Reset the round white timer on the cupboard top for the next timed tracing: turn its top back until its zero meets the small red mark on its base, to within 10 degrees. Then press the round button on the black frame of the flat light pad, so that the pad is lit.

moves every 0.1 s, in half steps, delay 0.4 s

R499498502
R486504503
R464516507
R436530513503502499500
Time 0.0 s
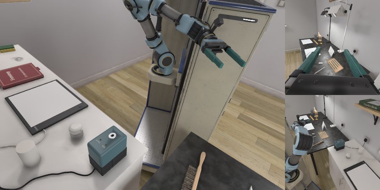C537 R581566376525513404403500475080e494539489

R411542518504504501500
R398546521504504501500
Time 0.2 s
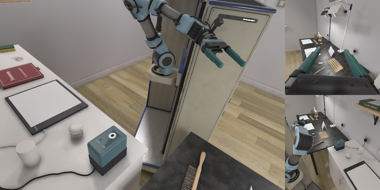C537 R580566377525513404403500475080e493540489

R395548522506504502500
R393550521506504502500
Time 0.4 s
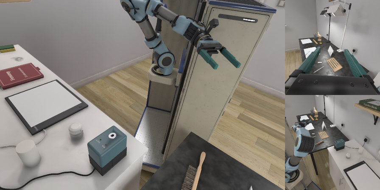C537 R574569378525514404403501475080e487543492

R394550519507504500500
R396550520507506500500
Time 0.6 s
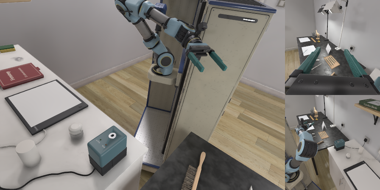C537 R562575380523515404403501477080e480548498

R398550521506506502500
R396550520509506501500
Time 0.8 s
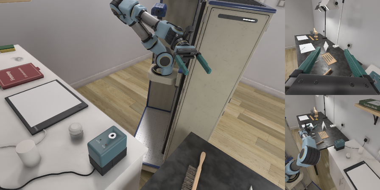C537 R551580382522518404402501478080e473553505

R394550519509506501500
R396550520509508501500
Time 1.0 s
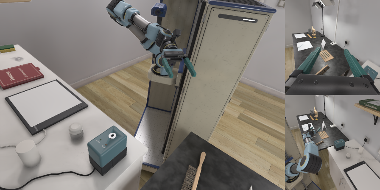C537 R539586384520520404402502480080e468559513

R396552520509508501500
R396552520511506502500
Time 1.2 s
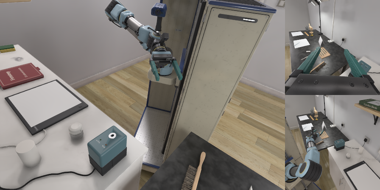C537 R528592387518523404402502482080e466562521

R394554519512508500500
R397552518512508500500
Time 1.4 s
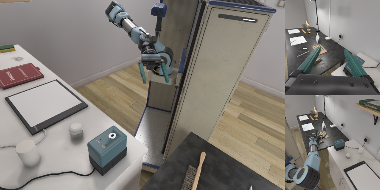C537 R516597389515526405401502485080e465565528

R397554518512508500500
R395554517512510500500
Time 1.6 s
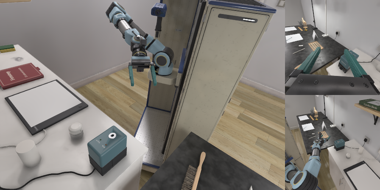C537 R504603391513530405401502487080e466566534

R396556516513510502500
R396558516512510503500
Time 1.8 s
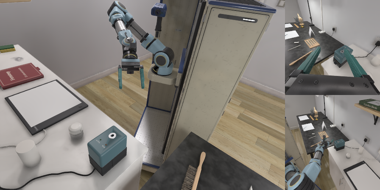C537 R493609393510533406401503490080e467565538

R398558517513510502500
R399562515516510501500
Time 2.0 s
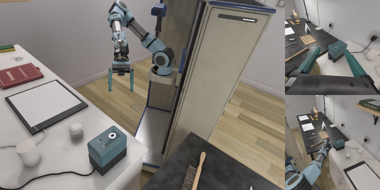C537 R481616395507537408400503493080e469564539

R402564510516512501500
R412562507515512503500
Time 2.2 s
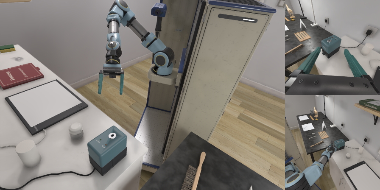C537 R469622397504542409400502497080e470563538

R427558502513512502500
R451550499512510500500
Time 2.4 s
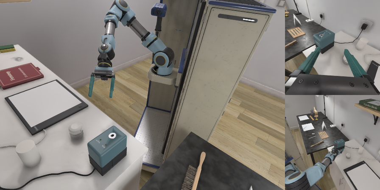C537 R458629398501547412400502501080e470561535

R473538494509506501500
R487522494506504502500
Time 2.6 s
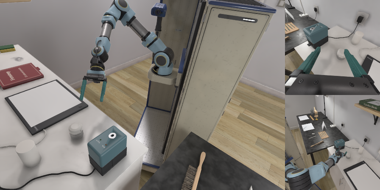C537 R448636399496552414400501505080e469560530

hold
hold
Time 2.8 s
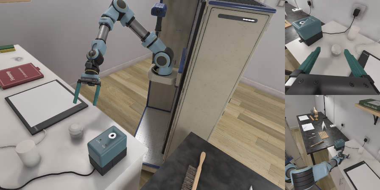C537 R442642399493555417400501509080e468561526

hold
hold
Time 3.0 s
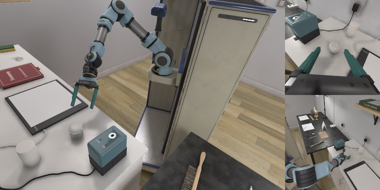C537 R440645398492557418400500510080e467561523

hold
R503498499
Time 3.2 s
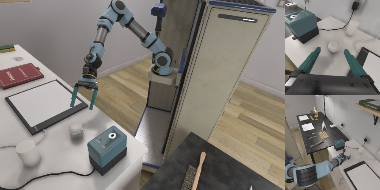C537 R440645398492557419401500510080e467561523

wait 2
R503498499501502498500
R499502490509506497500
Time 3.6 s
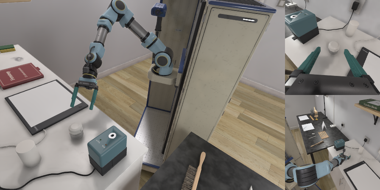C537 R440645398492557419401500510080e468561523

R497504483517512492500
R496504481521516490500
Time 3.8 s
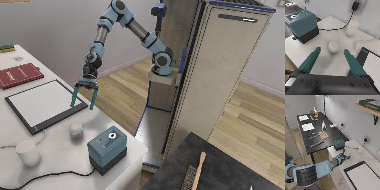C537 R441645398492557419401500510080e468561523

R494504484524516489500e575436386
R494504484524516489500e577448386
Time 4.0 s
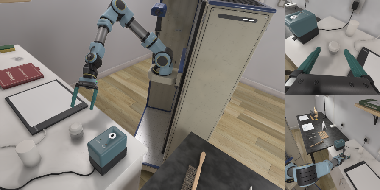C537 R440646397491560420401501512080e470557519

R494504487524518489500
R497504486524518489500
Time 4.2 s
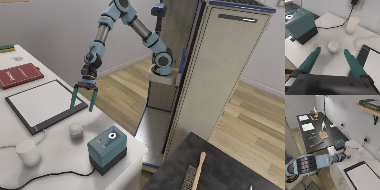C537 R440646395489566426402504518080e476550508

R498504489525518490500
R497506491527518489500
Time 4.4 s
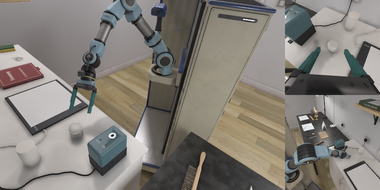C537 R439647393488573433403507525080e485544496

R496510488532522485500
R494516484538528482500
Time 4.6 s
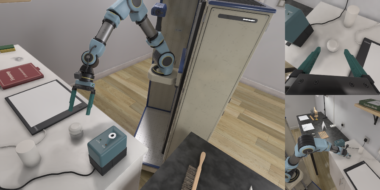C537 R439647392487579440405508532080e492541484

R495516482544530481500e539552382
R495516482544530481500e534572379
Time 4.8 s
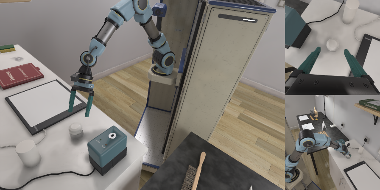C537 R438648391487585449408509538080e498541475

R498516482537528484500e521582392
R498516482532524485500e508584412
